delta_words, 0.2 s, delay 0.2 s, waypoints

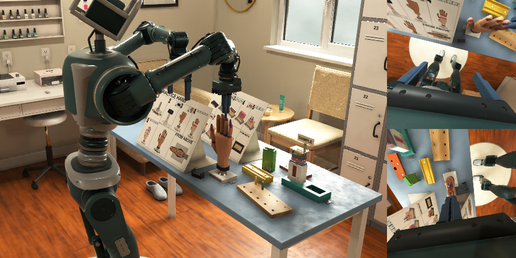R 131 508 1598, -1 100 0, -81 0 -58, 2. L -55 450 1621, 0 100 0, 59 0 -81, 110. Base. Camera 806, 0 35 94, 100 -1 0

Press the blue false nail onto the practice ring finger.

R down 10 away 1 tipaway 0 close 2 L right 0 tipaway 0 B500500500
